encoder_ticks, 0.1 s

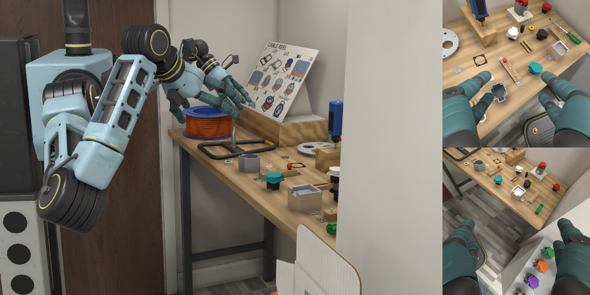R joints 9 60 39 142 -75 95 -100, 353 -240 336, 52 53 -67, 81 -56 19, 112, tips 19 -66 131, 19 66 131, -19 66 131, -19 -66 131. L joints -4 63 25 126 -101 77 -80, 475 327 231, 62 -32 -72, -32 -94 15, 69, tips 19 43 131, 19 -43 132, -19 -43 132, -19 43 132. Torso joints 663. Base. Camera 309 -1365 575, 6 96 -28, 100 -6 -1
2150,2727,2495,3662,1193,3130,910,112,19,-66,131,19,66,131,-19,66,131,-19,-66,131,2005,2766,2332,3478,903,2925,1136,69,19,43,131,19,-43,132,-19,-43,132,-19,43,132,663,0,0,2048

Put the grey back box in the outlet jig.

2150,2726,2495,3662,1193,3130,910,112,19,-66,131,19,66,131,-19,66,131,-19,-66,131,1932,2749,2255,3527,668,2875,1297,61,19,42,131,19,-41,131,-19,-41,131,-19,41,131,663,0,0,2048
